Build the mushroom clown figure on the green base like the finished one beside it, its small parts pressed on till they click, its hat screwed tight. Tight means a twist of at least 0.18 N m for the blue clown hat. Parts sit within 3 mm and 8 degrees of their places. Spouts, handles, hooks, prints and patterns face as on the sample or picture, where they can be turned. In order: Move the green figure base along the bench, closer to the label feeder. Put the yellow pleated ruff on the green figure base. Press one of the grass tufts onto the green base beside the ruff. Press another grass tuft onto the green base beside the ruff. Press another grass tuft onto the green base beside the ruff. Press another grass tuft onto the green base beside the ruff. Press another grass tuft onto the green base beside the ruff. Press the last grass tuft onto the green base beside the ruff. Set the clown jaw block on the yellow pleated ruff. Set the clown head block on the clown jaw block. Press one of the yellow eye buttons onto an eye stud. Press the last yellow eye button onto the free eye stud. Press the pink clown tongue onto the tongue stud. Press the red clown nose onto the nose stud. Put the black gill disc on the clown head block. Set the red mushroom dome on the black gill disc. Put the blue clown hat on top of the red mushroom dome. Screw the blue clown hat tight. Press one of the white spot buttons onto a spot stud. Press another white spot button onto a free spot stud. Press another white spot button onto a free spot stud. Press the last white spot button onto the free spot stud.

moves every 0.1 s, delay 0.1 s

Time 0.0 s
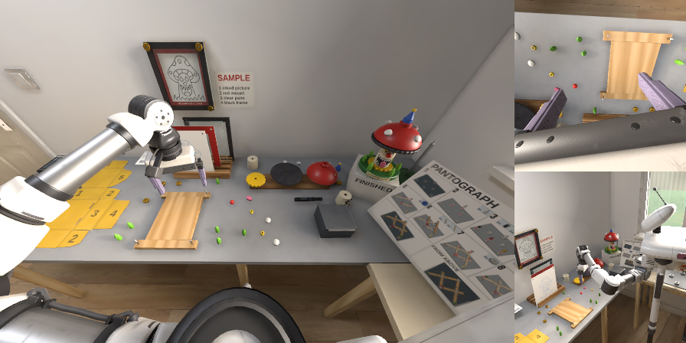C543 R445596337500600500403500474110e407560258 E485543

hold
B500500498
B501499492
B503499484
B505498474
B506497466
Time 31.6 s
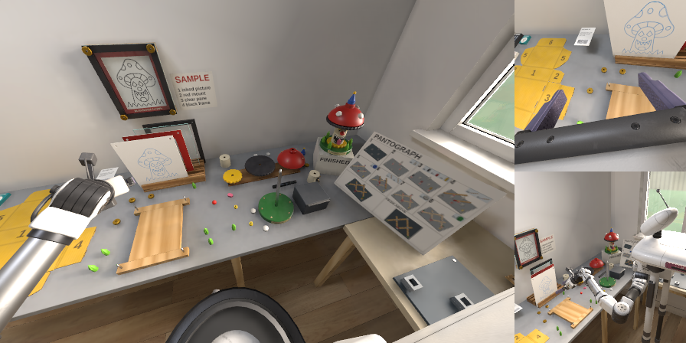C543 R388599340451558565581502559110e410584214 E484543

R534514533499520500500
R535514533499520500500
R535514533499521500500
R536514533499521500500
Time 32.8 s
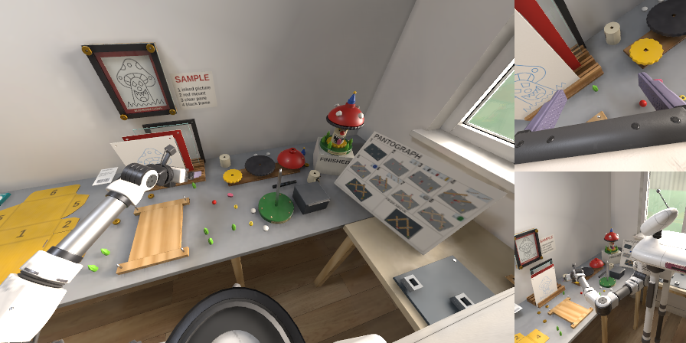C543 R431616379515562577598503479110e404588245 E484543

R535517529499520499500
R535517529499520500500
R534517527499520500500
R534517526499520500500
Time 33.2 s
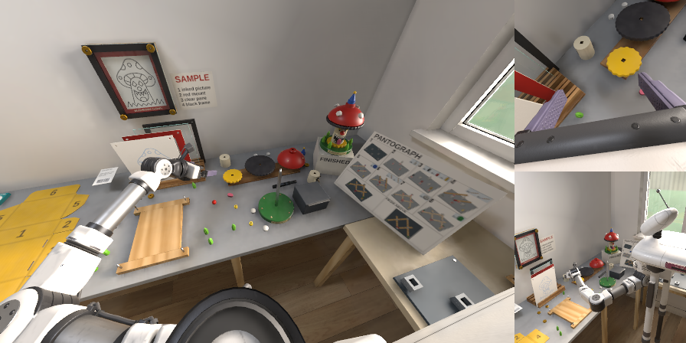C543 R444622389533563571590502456110e407593262 E484543

R532518525499520500500
R530519524499520500500
R528519521499520500500
R526518518500520500500
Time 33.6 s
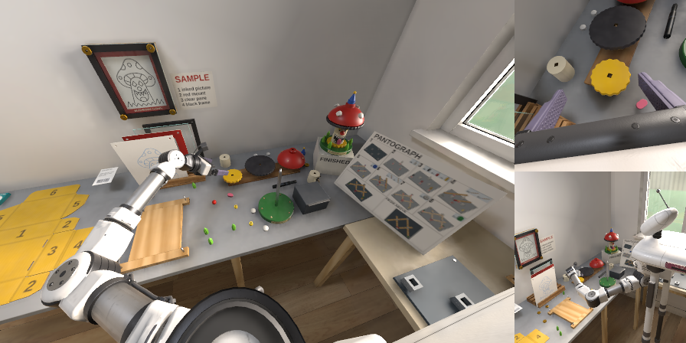C543 R458630401553564556572501430110e413599279 E484543

R522518515500519500500
R517517511499517500500
R511514506499514500500
R507510503500510500500
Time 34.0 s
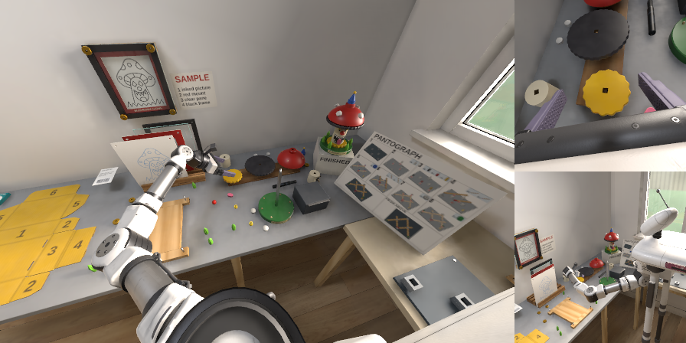C543 R467637407566564539551500414110e422603294 E484543

R503505501500505500500
hold
hold
R502507501
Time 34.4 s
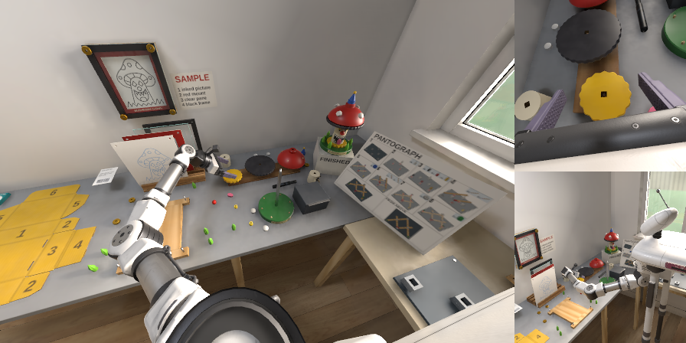C543 R469640407570564532542500409110e425603298 E484543

R503514502
R505521502
R505522502
R504519501
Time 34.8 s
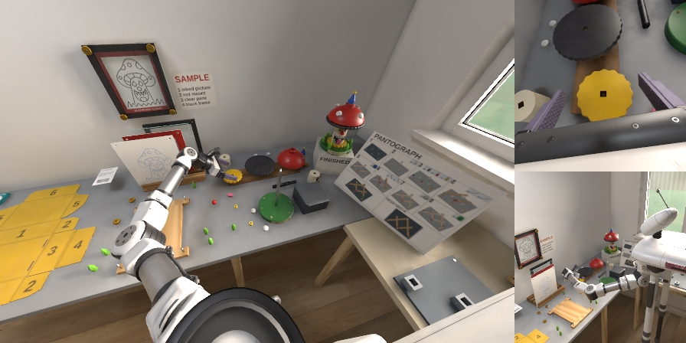C543 R470645408569564533543500410110e426606298 E484543

R501514500
R500508500
hold
R500500500
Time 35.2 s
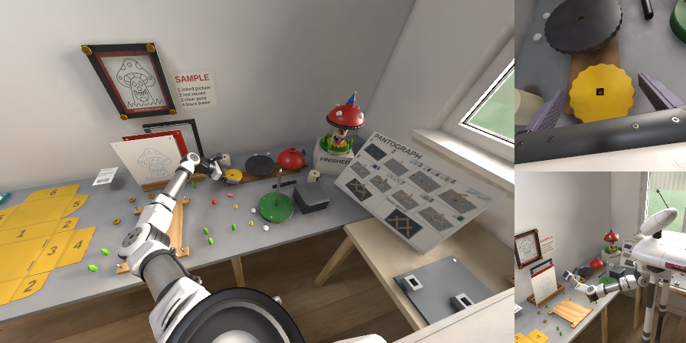C543 R471651408570564533543500410110e428608299 E484543

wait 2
R500500500500500500460
R500500500500500500460
R500500500500500500460
hold
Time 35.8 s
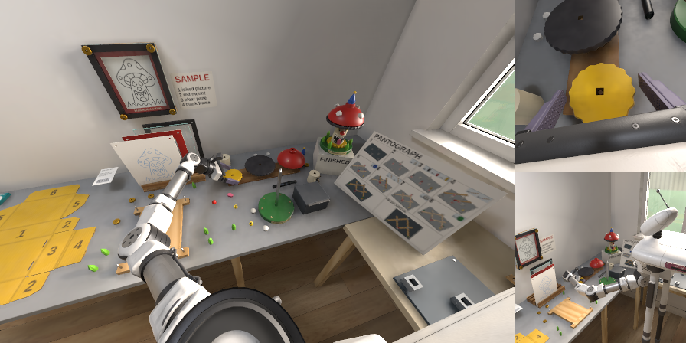C543 R471651408569564533543500410110e428608299 E484543

R500500500500500500460
R500500500500500500490
R500500500500500500490
R500500500500500500490
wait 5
R500489500
R500476499
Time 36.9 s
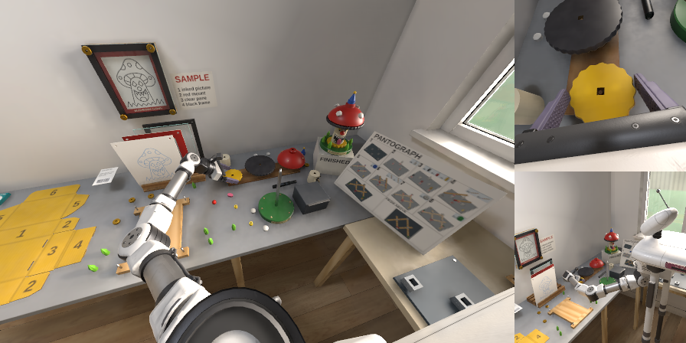C543 R471651408569564533543500410098e428609299 E484543

R501462495
R504456488
R507453478
R510454469
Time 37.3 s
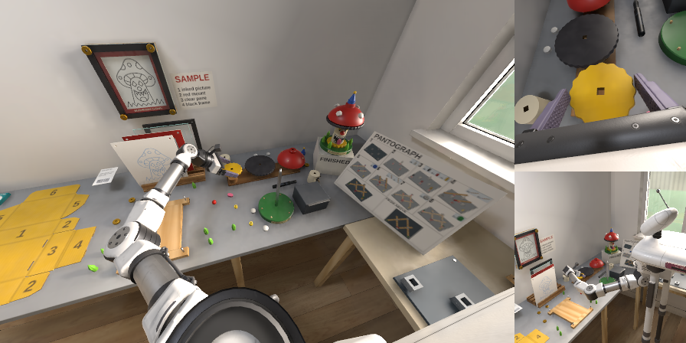C543 R472636405569564533543500410098e424603297 E484543

R512458461
R514461458
R516464456
R517465455
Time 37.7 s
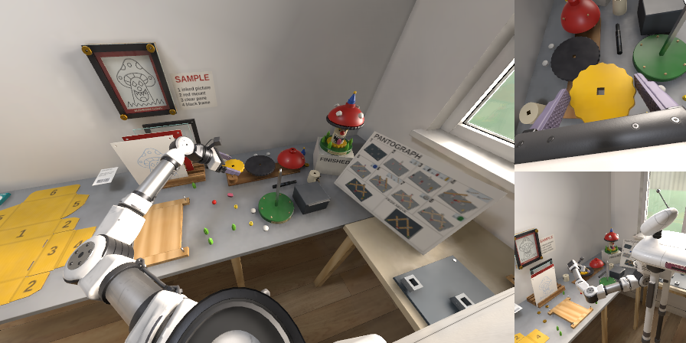C543 R477619390569564533543500410098e415597285 E484543

R519468453
R521469453
R523471454
R526473455
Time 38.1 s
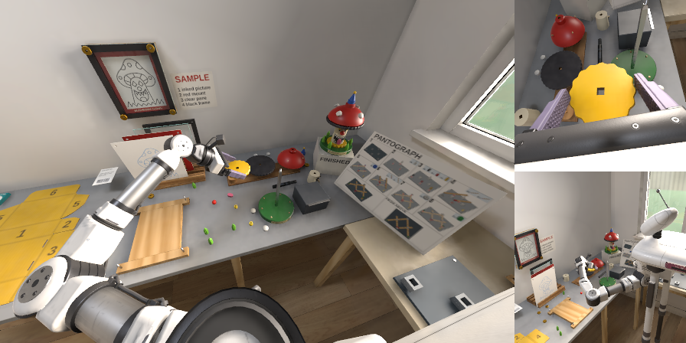C543 R485607371569564533543500410098e409592273 E484543

R530476459
R532480465
R530488479
R525494492
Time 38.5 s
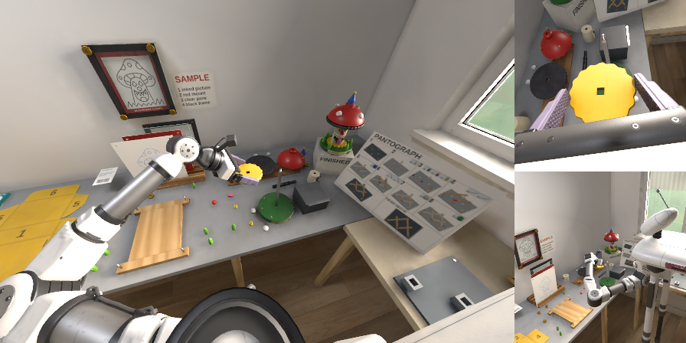C543 R496598355569565533543500410098e406587265 E484543

R515499500
R506500501
hold
hold
R509500504
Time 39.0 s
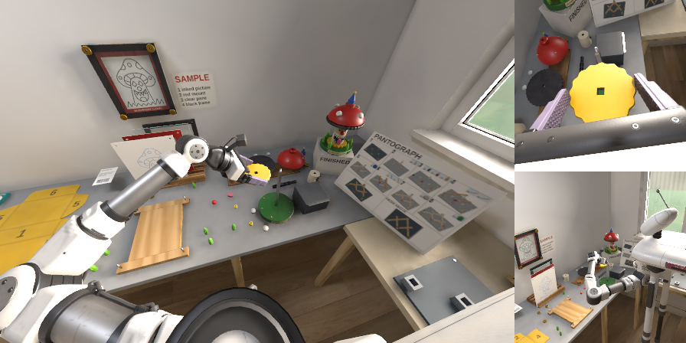C543 R501597355569564532543500410098e407585267 E484543

R519500509
R529500513500500501500
R531499515
R533499516
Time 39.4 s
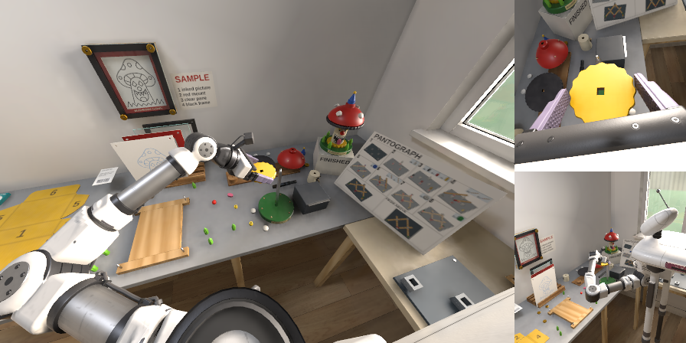C543 R508597358569565532543500410098e408582274 E484543

R533500516
R529503514
R524505510
R513508506501500501500
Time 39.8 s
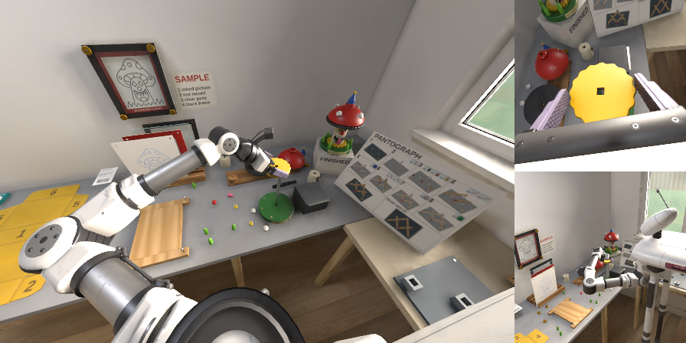C543 R521598363569565532542500409098e414578286 E484543

R505511503
R500512501
R500512500
R500511499
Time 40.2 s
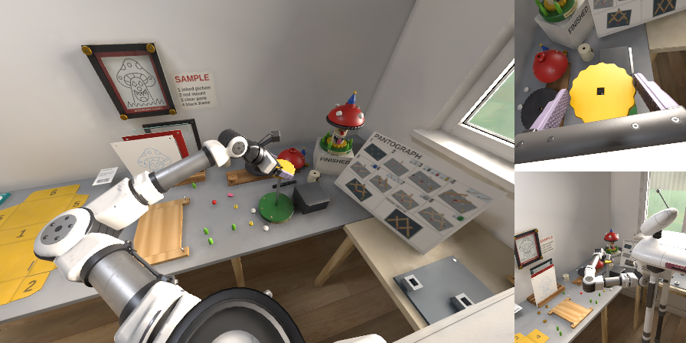C543 R524602365568565533543501409098e415578289 E484543

R500510499
R501509500
R501508501499500500500
hold
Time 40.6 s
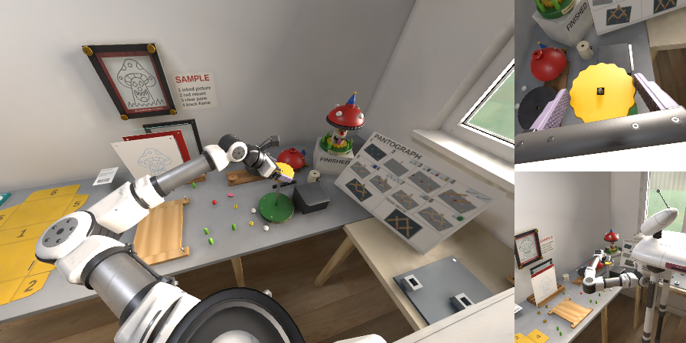C543 R524605365568565533543501410098e415580289 E484543

hold
R502511501
R501522501
R501532501
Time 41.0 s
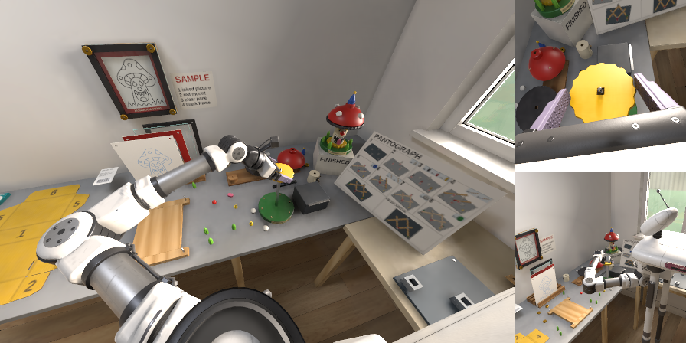C543 R524606365568565532542500409098e415580289 E484543

R501535501
R501536500
R501536500
R501535500
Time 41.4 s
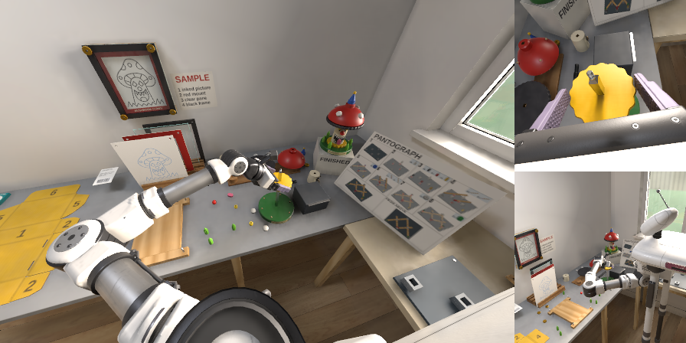C543 R524619365568565533543500410098e415587288 E484543

R500535500
R500535500
R500535500
R500534500
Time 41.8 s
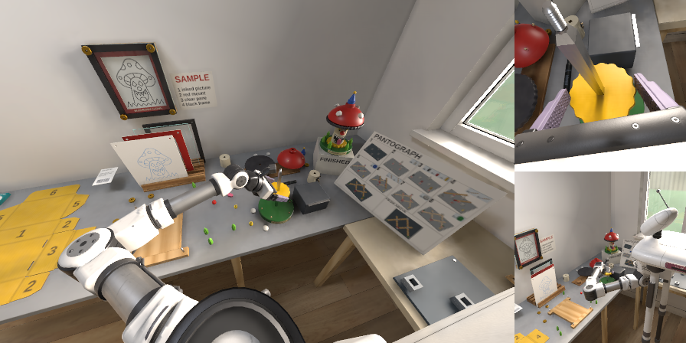C543 R524633365569565532542500409098e415594286 E484543

R500534500
R500533499
R499530499
R499523499
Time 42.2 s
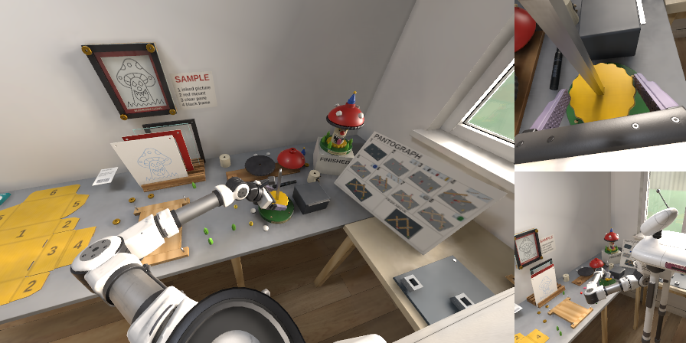C543 R524645365569565532543500409098e417601285 E484543

R500515500
R500511500
R500509500
hold
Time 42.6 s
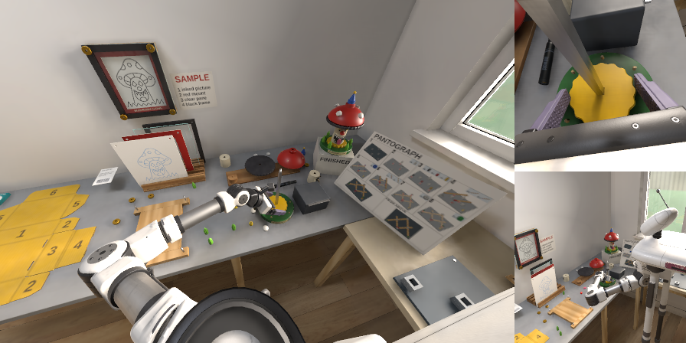C543 R524653365569565533543500410098e417605285 E484543

hold
R499503500500501502510
R499501500500501502509
hold
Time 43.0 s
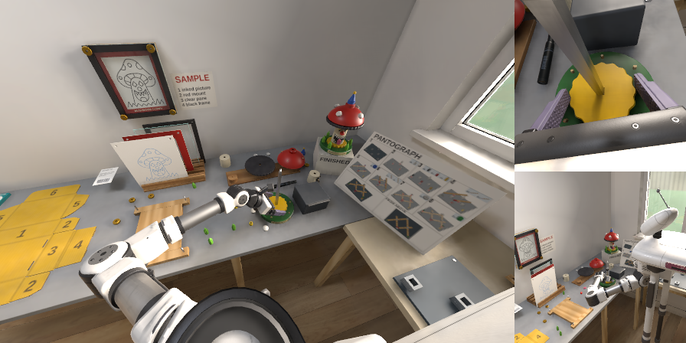C543 R524654365569565532543500410098e418605285 E484543

R500499500
hold
hold
hold
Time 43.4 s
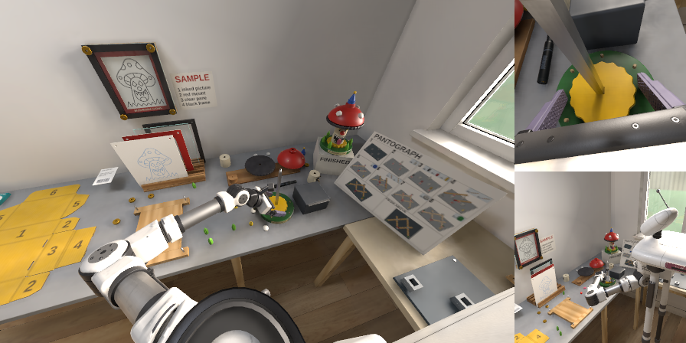C543 R524654365569565532542500409107e417605285 E484543

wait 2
R494493497
R488485494
R483477492
R481474491
